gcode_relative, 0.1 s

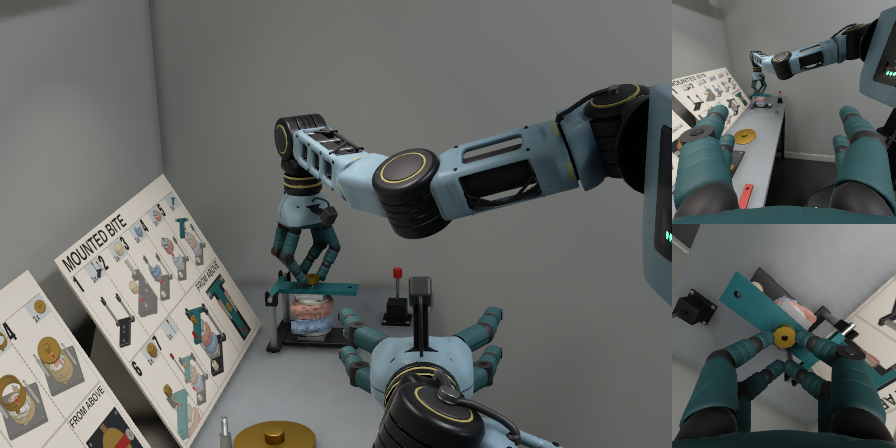R 380 -653 114, 1 0 -100, 97 26 1, 18, tips 18 -16 130, 19 18 131, -19 7 128, -19 -6 128. L 450 42 299, -34 -94 -7, -94 34 0, 112, tips 19 66 131, 19 -66 131, -19 -66 131, -19 66 131. Base. Camera 754 843 679, -26 -92 -30, -96 28 -3

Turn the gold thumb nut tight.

T1 G91 G1 X-3.7 Y1.1 Z0.0 A0.1 B0.1 C-12.2 S3.3
T1 M100 (middle) 0.0 1.0 0.5
T1 M100 (ring) 0.0 -1.4 0.9
